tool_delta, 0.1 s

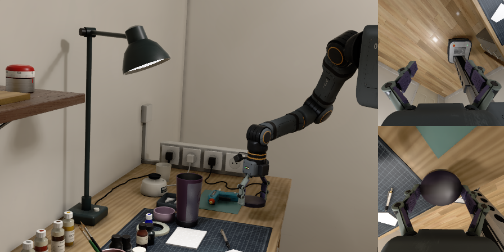R 248 544 1582, -1 100 1, 80 1 60, 90. L 499 127 945, 0 100 0, -50 0 87, 106. Camera 612, 1 19 98, 100 -6 0

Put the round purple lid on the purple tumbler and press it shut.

R504486443500503480491 L500500500500500500500
